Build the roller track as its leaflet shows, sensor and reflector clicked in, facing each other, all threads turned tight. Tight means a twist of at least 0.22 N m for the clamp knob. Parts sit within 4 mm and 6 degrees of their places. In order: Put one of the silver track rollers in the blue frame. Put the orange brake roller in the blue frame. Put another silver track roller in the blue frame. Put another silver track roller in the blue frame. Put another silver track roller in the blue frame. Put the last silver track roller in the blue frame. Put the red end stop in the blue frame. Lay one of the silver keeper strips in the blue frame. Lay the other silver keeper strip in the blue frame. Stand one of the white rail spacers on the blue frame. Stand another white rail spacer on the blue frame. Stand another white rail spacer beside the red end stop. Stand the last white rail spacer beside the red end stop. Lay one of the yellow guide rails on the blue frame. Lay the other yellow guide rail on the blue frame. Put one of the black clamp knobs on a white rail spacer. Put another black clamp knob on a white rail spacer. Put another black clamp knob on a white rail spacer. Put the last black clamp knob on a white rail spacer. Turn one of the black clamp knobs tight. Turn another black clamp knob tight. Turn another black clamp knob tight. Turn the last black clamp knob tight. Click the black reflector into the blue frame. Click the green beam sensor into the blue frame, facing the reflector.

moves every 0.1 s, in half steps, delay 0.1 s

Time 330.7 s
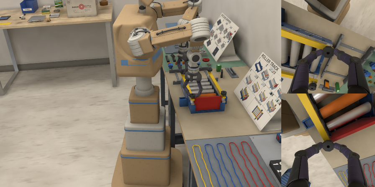C530 R564712617500600500586500448025t500480645i500521646e561605578 L559712693500600500464500593025t500521645i500480646e581617734

R497496500500616500500 L497496500500616500500
R496496501500616500500e501508492 L498498501500616500500
R496496501500616500500 L498496501499618498500
R496496501500616500500 L497496500499616498500e499488498
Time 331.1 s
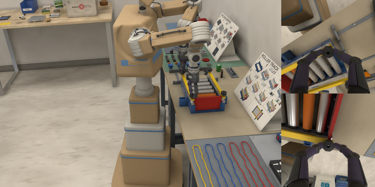C530 R564712617500600500514500401025t500480645i500522646e561607576 L559713693499600500550500587025t500521645i500479646e580616733

R495496504500616500500 L497498500500616500500
R495496504500614500500 L497496500500614500500
R495496504500616500500e502512496 L497496500500616500500
R495496504502616499500 L497498500500618500500
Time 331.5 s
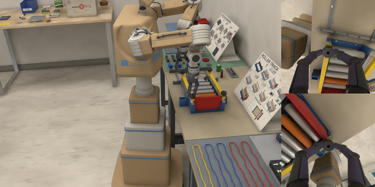C530 R564712617500600500433500426025t500480645i500522646e561610574 L559712693500600500598500517025t500521645i500479646e580614733

R495496504502616499500 L497496500500618500500e498490494
R497496505501616502500 L497496500500616500500
R497496505501616502500e500508497 L497498500500618500500
R497496505500616500500 L497496500498618501500
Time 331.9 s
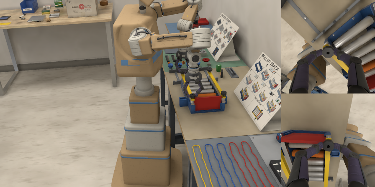C530 R564712616500600500400500504025t500480645i500521646e561613572 L559713693500600501576501435025t500521645i500479646e580612731

R498496507500616500500 L496496501498618501500
R498496507502616499500 L496498501498618501500e497490497
R498496507502618499500 L496496501500618500500
R499496506500614500500e501508502 L496496501500614500500
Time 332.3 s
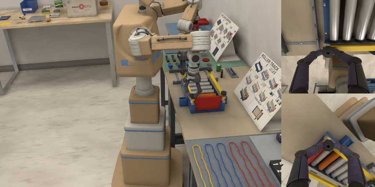C530 R564712616500600500440500580025t500480645i500521646e561616571 L559713693500600500496500400025t500521645i500479646e579611731

R499496506500614500500 L496498501498616501500
R499496506502618499500 L497498503498618501500
R501496504502616499500 L497496503500616500500
R501496504502616499500t500517493i500475489e500508497 L497496503500618500500t500483494i500526489e495488494
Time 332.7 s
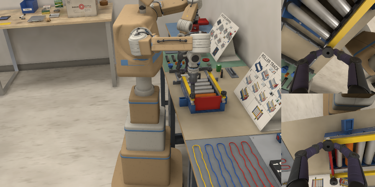C530 R563712617500600500523500597025t500479645i500521646e561618571 L559713693500600500421500439025t500521645i500479646e579609730

R501496504500614500500t500506498i500491497 L497498503500614500500t500494498i500510497
R500496503500608500500t500499500i500501500e500502500 L498498501498608501500t500501500i500499500
R500496503500566500500t500497500i500503500 L498496501500566500500t500503500i500497500
R498498501500524500500t500496500i500504500 L498498501500524500500t500504500i500496500
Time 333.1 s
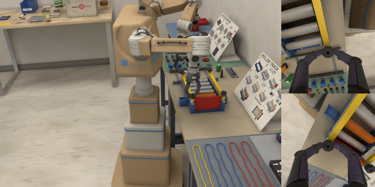C530 R564712617500600500588500547028t500478646i500522646e561620570 L559713693500600500402500520027t500522646i500478646e579607729

hold
Li500497500
R498496501500492500500t500499500i500502500 L497496500500492500500t500501500
R498496501499452498500t500499500e501490502 L496496501500452500500t500501500
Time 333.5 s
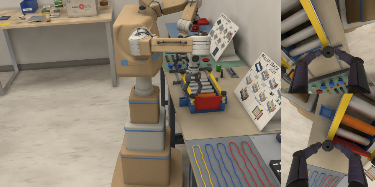C530 R564712617500600500593500537035t500474646i500525646e561620570 L559713693500600500405500531035t500526646i500474646e579607729

R498498501500408497500t500498500 L497498503500406500500t500502500i500499500
R496498501500386500500e500486500 L498498501500386500500
R498496501500382500500 L500498500500382500500
R497498500499384498500 L497498500500384500500e501504502
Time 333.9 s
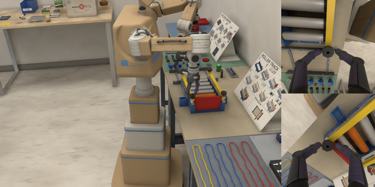C530 R564712617500600500557500582038t500472646i500527646e561617571 L559713693500600500404500473038t500528646i500473646e579609730

R498498501500384500500 L496498501502382499500
R497496500498384501500 L498496501502384499500
R497498500499382498500e500486510 L498498501500382500500
R498498501499384498500 L497498500499382498500
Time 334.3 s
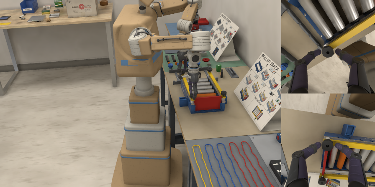C530 R564712617500600500474500597038t500472646i500527646e561615572 L559712693500600500459500409039t500528646i500473646e579610730

R498496501500384500500 L497498503502382499500
R498496501500384500500 L497496503500384500500e500504503
R497498500500386500500 L497496500500386500500
R497498500500384500500e499486508 L497498500500382500500
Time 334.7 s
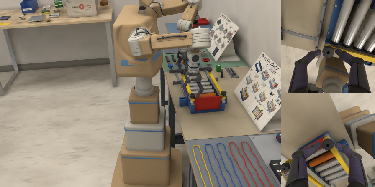C530 R564712617500600500409500541038t500472646i500527646e561613573 L559712693500600500545500411039t500528646i500473646e580612732

R497498500499384498500 L498498501500382500500
R498496501499384498500 L498498501502384499500
R498496501500384500500 L497498500502384499500e502504499
R498498501500384500500 L497498500500382500500
